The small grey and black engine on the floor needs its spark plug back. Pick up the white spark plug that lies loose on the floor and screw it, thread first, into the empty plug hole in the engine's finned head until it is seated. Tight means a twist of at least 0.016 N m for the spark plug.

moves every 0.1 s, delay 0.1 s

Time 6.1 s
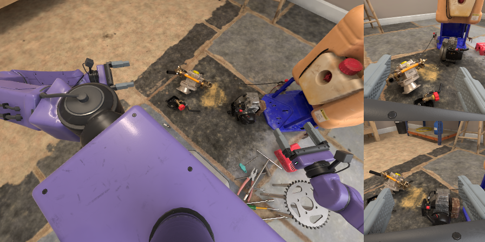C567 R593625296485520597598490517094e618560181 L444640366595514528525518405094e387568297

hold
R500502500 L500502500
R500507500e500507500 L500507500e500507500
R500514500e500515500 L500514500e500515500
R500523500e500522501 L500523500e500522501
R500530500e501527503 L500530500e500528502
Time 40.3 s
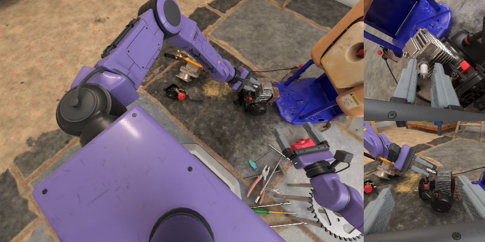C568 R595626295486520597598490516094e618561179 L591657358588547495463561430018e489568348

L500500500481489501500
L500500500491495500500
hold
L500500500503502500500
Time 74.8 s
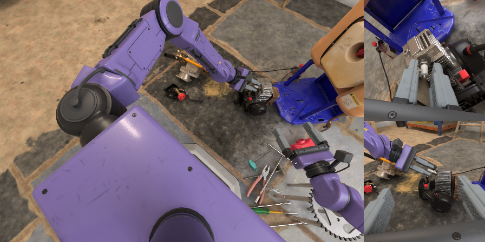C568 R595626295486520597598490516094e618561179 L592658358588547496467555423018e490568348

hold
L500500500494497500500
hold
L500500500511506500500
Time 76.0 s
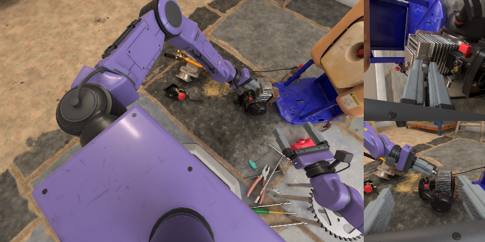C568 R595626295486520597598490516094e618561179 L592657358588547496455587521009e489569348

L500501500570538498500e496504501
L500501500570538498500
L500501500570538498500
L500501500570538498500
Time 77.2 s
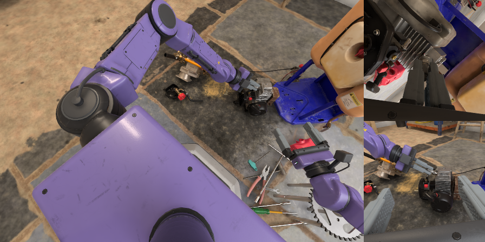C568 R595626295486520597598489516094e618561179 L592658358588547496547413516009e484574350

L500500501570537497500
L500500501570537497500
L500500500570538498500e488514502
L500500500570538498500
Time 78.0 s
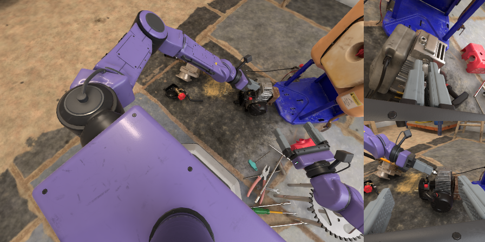C568 R595626295486520597598490516094e618561179 L592657358588547496501490400009e477582351

hold
hold
hold
L500500500500500500515
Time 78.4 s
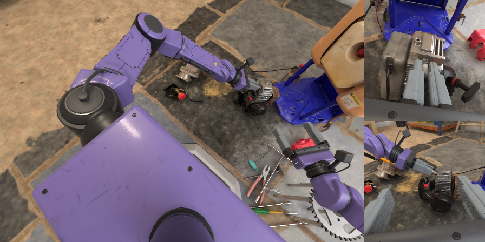C568 R595626295486520597598490516094e618561179 L592657358588547496497496400009e476582351

hold
hold
hold
L500500500496498500500
L500500500479488501500
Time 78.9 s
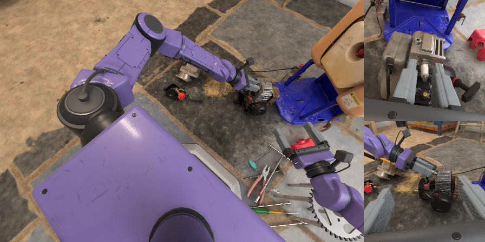C568 R595626295486520597598490516094e618561179 L592657358588547496497496400024e477582351

L500500500458477501500
L501499500442469502500
L501499500435465502500
L500499500433464502500
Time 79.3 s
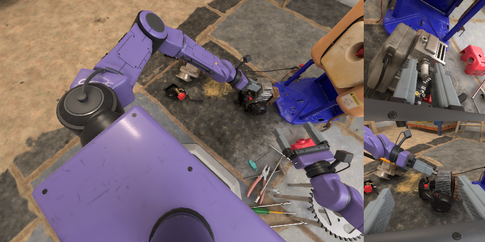C568 R595626295486520597598490516094e618561179 L592657357588547496521453414024e480578351

L500500501432463502500
L500500500431463503500
L500500501431463503500
L500500500431464503500e507493498
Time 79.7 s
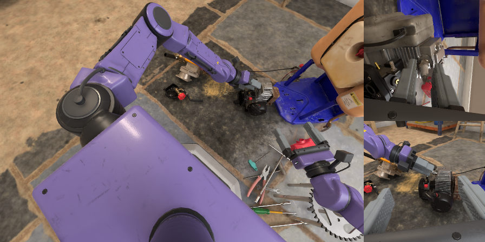C568 R595626295486520597598490516094e618561179 L592657358588547496547412494024e484574350

L500500500432463502500
L500500500432463502500
L500500500431463502500
L500500500431464502500
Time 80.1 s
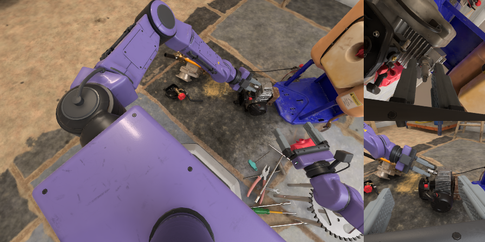C568 R595626295486520597598490516094e618561179 L592658357588547496535440572024e485572349

L500500500431464503500
L500500500431464503500
L500499501431463503500e505494498
L500500500431463503500
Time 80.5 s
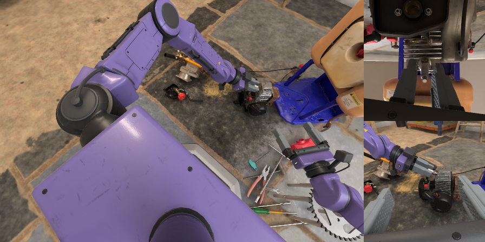C568 R595626294486520597598490516094e618561179 L592658358588547496504502600024e488570349

L500500500431463503500
L500500500431463502500e502499499
L500499500432463502500
L500500500432463502500
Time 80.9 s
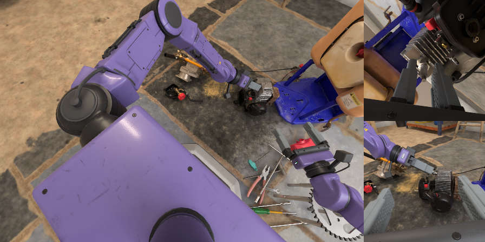C568 R595626295486520597598490516094e618561179 L592658358588547496463574556024e489569348

L500500500431463502500
L500500500431463502500
L500500500431464502500
L500500500431464502500e500500500
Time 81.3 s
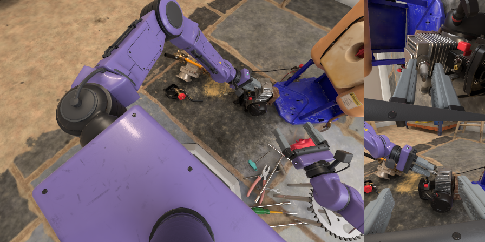C568 R595626295486520597598490516094e618561179 L592658358588547496454584473024e490569348

L500500500434465502494
L500500500447472502500
L500500500464480502482
L500500500480489501500
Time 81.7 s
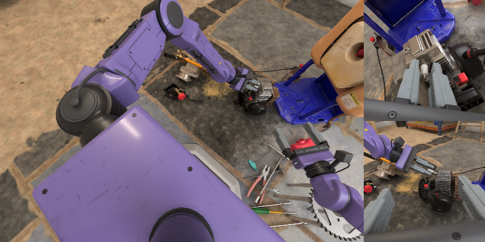C568 R595626294486520597598490516094e618561179 L592658358588547496471547417009e490569348

hold
hold
L500500500503502500500
L500500500522512499500
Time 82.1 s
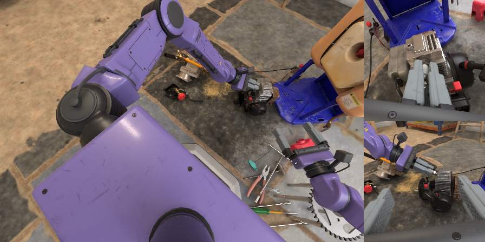C568 R595626295486520597598490516094e618561179 L592658358588547496474541413009e490568348

L500500500543523499500
L500500500559531498500e497503502
L500500500566535498500
L500500500568537498500
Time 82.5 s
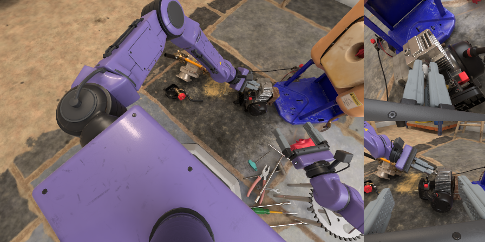C568 R595626295486520597598490516094e618561179 L592658358588547496458574447009e490569348

L500500500570537498500
L500500500570538498500e497502502
L500500500570538498500
L500500500570538498500
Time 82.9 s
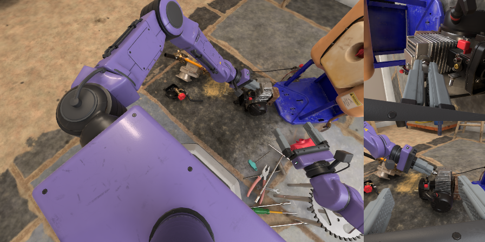C568 R595626295486520597598489516094e618561179 L592658358588547496459581542009e489569348

L500500500570537497500
L500500500570538497500
L500500500570538498500e495505502
L500501500570538498500
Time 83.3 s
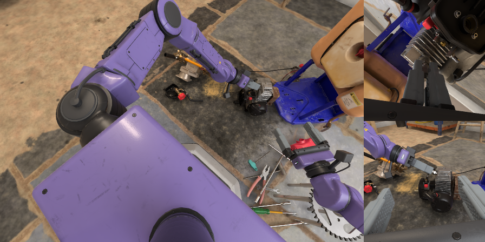C568 R595626295486520597598490516094e618561179 L593657358588547496487533593009e488570348

L500501500570537497500
L500501500570537497500
L500501500570537497500
L500501500570537498500
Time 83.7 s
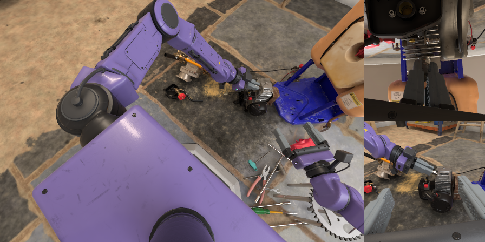C568 R595626295486520597598489516094e618561179 L593657358588547496527458587009e486572349

L500500500570538498500
L500500500571538498500e493506502
L500500500571538497500
L500500501570538497500
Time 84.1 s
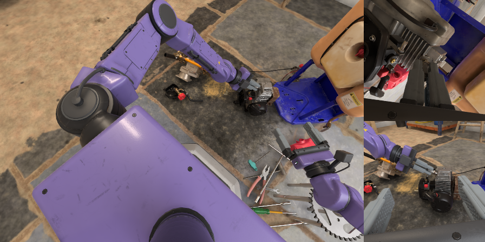C568 R595626295486520597598489516094e618561179 L593658357588547496547412505009e484573350

L500500501570537497500e488513503
L500500501570537497500
L500500500570537497500
L500500500570537497500
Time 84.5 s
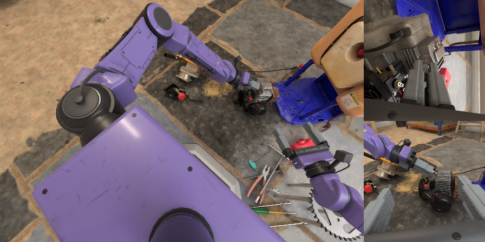C568 R595626295486520597598490516094e618561179 L593658358588547496529440426009e481577351

L500500500566536498500e486518501
L500500500548526498500
L500500500528515499500
hold
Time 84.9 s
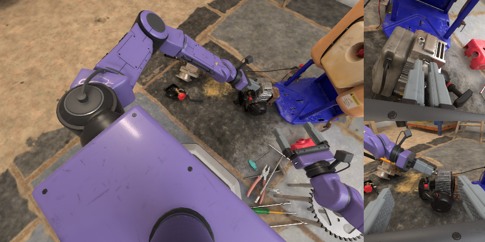C568 R595626295486520597598489516094e618561179 L593658358588547496500490401009e477582351

hold
hold
hold
L500500500500500500515
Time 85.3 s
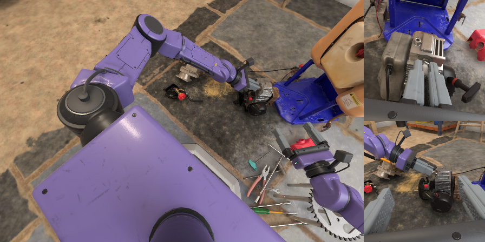C568 R595626295486520597598490516094e618561179 L593658358588547496497496400009e477583351

hold
hold
hold
L500499500488494500500
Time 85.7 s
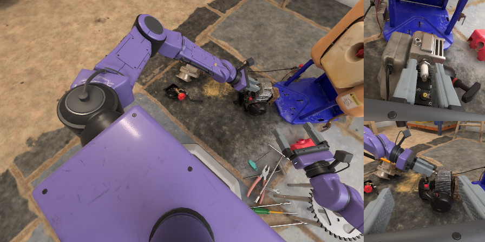C568 R595626295486520597598490516094e618561179 L592658358588547496497496400024e477583351

L500499500468483501500
L500500500449473502500
L500500500438466502500
L500500500433464502500
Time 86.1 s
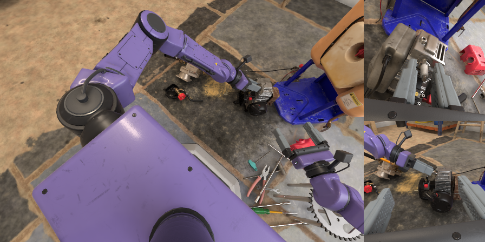C568 R595626295486520597598490516094e618561179 L592658357588547496525446420024e479579351

L500500501432463502500
L500500501432463503500
L500500501431463503500
L500499500431463503500
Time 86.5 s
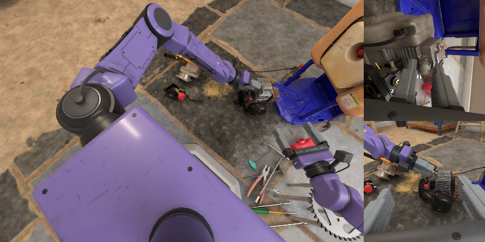C568 R595626295486520597598490516094e618561179 L592658358588547496546413483024e483575350

L500500500431463502500e507493498
L500500500432463502500
L500500501432463502500
L500499500431464503500
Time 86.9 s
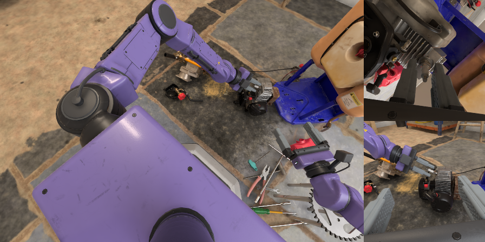C568 R595626295486520597598490516094e618561179 L592658358588547496538433564024e486572349

L500500500431464503500
L500500500431464502500e505496498
L500500500431463502500
L500500500431463502500
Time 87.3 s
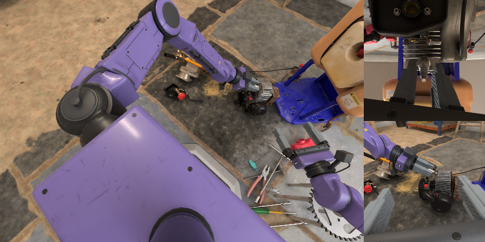C568 R595626295486520597598490516094e618561179 L592657358588547496499511599024e488570349

L500500500431463503500
L500500500431463503500e502499499
L500500500431463503500
L500500500431463502500
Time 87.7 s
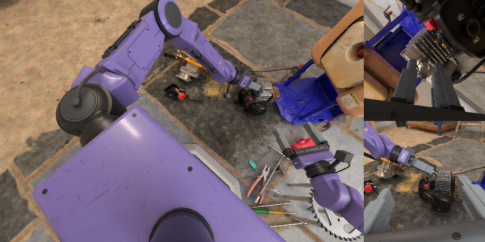C568 R595626295486520597598490516094e618561179 L592658358588547496463574556024e489570348

L500500500432463502500
L500500500432463502500
L500499500431463502500
L500500500431463502500
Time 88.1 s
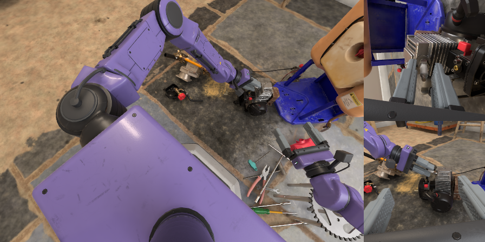C568 R595626295486520597598490516094e618561179 L592658358588547496453587484024e490569348

L500499500431463502500e501500500
L500500500440468502494
L500500500455476501500
L500500500473486501482
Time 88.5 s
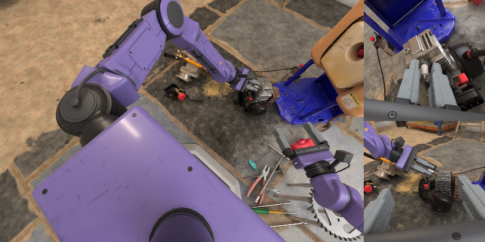C568 R595626295486520597598490516094e618561179 L593658358588547496469551419018e490568348

L500500500486493500500
hold
L500500500498499500500
L500500500511506500500
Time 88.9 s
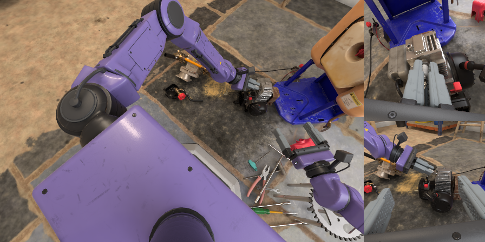C568 R595626295486520597598490516094e618561179 L593658358588547496474540412009e490568348

L500500500533517499500
L500500500552528498500e499502501
L500500500564534498500
L500500500568536498500
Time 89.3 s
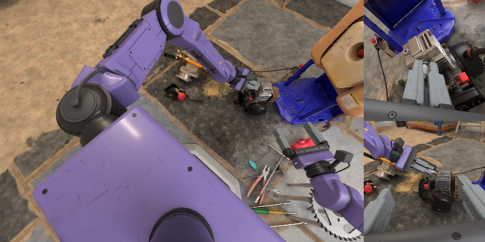C568 R595626295486520597598490516094e618561179 L593658358588547496458574447009e490569348

L500500500569537498500e497502502
L500500500570537498500
L500500500570538498500
L500500500570538498500
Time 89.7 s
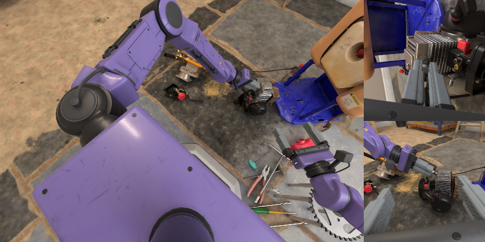C568 R595626295486520597598490516094e618561179 L593658358588547496456584532009e489569348

L500500500570538498500e496504501
L500500500570537498500
L500500500570538498500
L500500500570538498500
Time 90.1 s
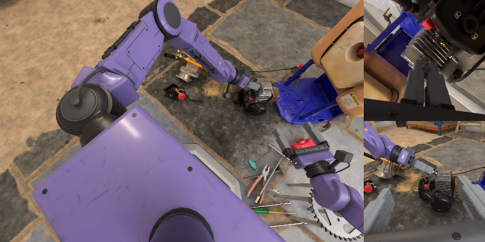C568 R595626295486520597598490516094e618561179 L593658358588547496492524597009e488570349

L500500500570538498500
L500500500570537497500
L500500500570537497500e494505502
L500500500570538498500
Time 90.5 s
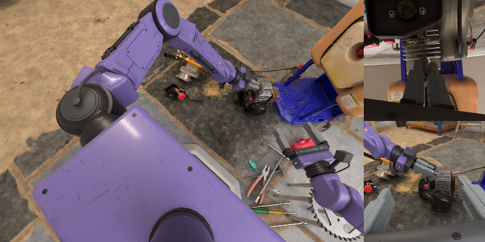C568 R595626295486520597598490516094e618561179 L593658358588547496527458587009e487571349

L500500500570538498500e492508503
L500500500570538498500
L500500500570538497500
L500500500570538497500
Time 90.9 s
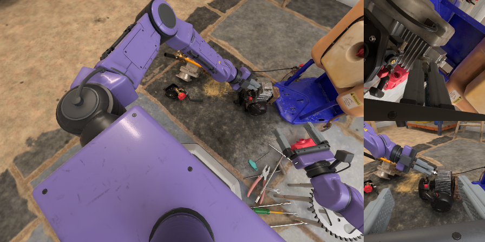C568 R599625292487520597598490516094e622560176 L597656355588547495548413516009e489572348

L500500500570538497500
L500500500570537497500
L500500500570537497500
L500500500570537497500e487516502
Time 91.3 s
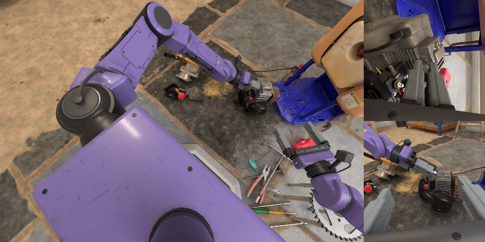C568 R599625292487520597598490516094e622560176 L597656356588547496533433434009e486575349

L500500500570538497500
L500500500558531498500e487518501
L500500500538520499500
hold
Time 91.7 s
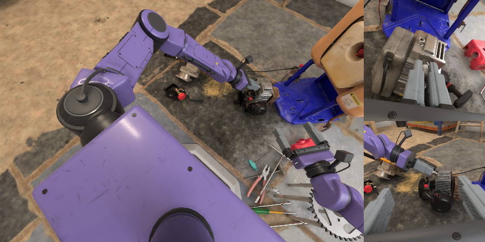C568 R595626295486520597598490516094e618561179 L593657358588547496501490401009e478581351

hold
hold
hold
L500500500500500500515
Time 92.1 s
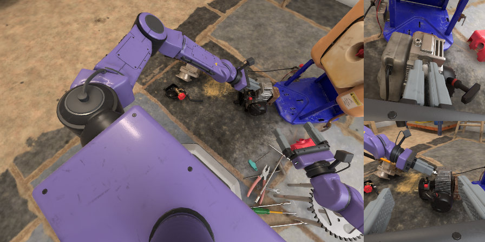C568 R595626295486520597598490516094e618561179 L593657358588547496498496400009e477582351

hold
hold
hold
L500500500497498500500
L500500500479489500500
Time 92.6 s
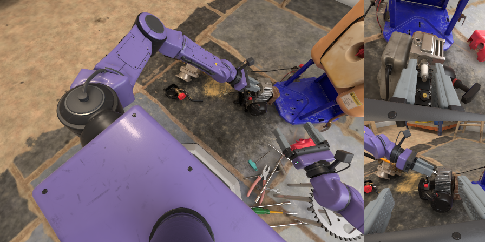C568 R595626295486520597598490516094e618561179 L593658358588547496498495400024e477582351

L500500500458478501500
L500499500442469502500
L500500500435465502500
L500500501433464503500
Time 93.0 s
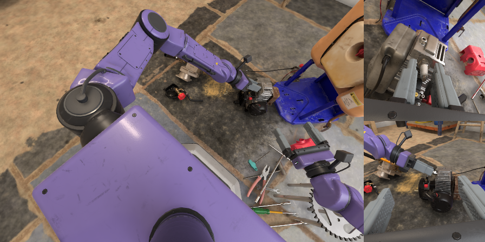C568 R595626295486520597598490516094e618561179 L593657357588547496521453414024e480578351

L500500501432463503500e511488498
L500499501431463503500
L500500500431463502500
L500500500431463502500
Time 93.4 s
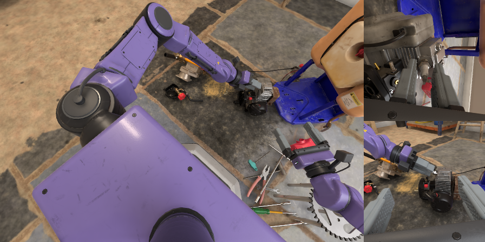C568 R595626295486520597598490516094e618561179 L593658358588547496546413483024e484574350

L500500500431463502500
L500500501431463503500e506494498
L500500500432464503500
L500500500432464503500
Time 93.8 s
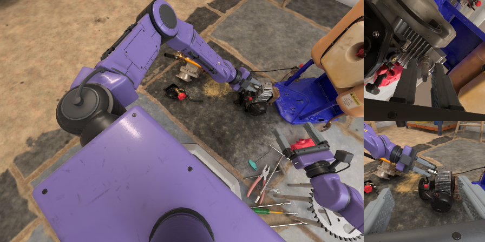C568 R595626295486520597598490516094e618561179 L593658358588547496538434564024e486572349

L500500500431463502500
L500499501431463502500
L500500500431463502500e502498499
L500500500431463502500
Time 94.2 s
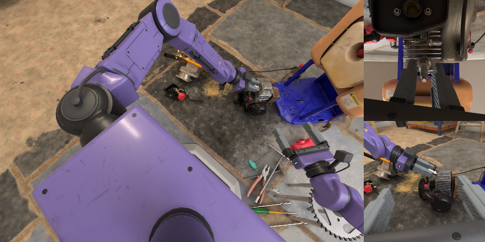C568 R595626295486520597598490516094e618561179 L593658358588547496499511599024e488570348

L500500500431463503500
L500500500431464503500
L500500500431464502500e502499499
L500500500431463502500
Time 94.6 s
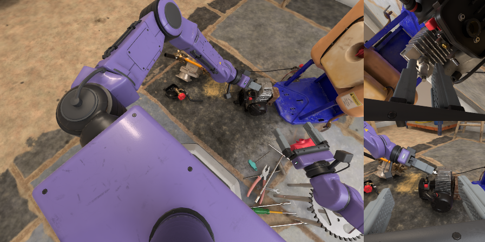C568 R595626294486520597598490516094e618561179 L593658358588547496463574556024e489570348

L500500500431463502500
L500499500431463502500
L500499500431463502500
L500500500431463502500e501499500
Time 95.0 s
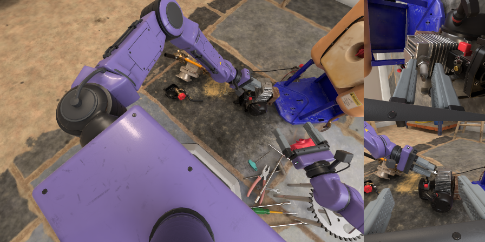C568 R595626295486520597598490516094e618561179 L593658358588547496453587483024e490569348

L500500500434465503494
L500501500448472502500
L500500500464481501482
L500500500480489501500
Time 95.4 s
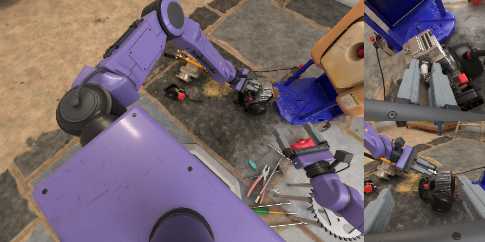C568 R595626294486520597598490516094e618561179 L593658358588547496471547417009e490569347

hold
hold
L500500500503502500500
L500500500522512499500
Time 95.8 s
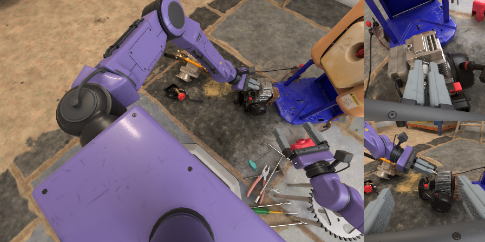C568 R595626295486520597598490516094e618561179 L593658358588547496474540412009e491568347

L500500500543523498500e497503502
L500500500559531498500
L500500500566535498500
L500500500569537498500e498501501
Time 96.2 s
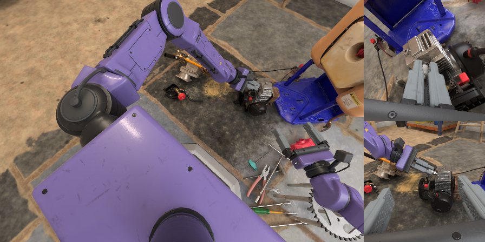C568 R595626295486520597598490516094e618561179 L593658358588547496458574447009e490569348

L500500500570537498500
L500500500570538498500e497502502
L500500500570538498500
L500500500570538498500
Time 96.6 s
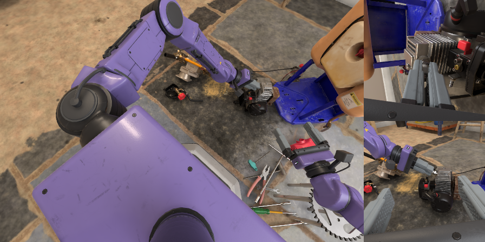C568 R595626295486520597598490516094e618561179 L593658358588547496457584532009e489569348

L500500500570537498500
Re500501500 L500500500570537498500e496503502
L500500500570537498500
L500500500570538498500
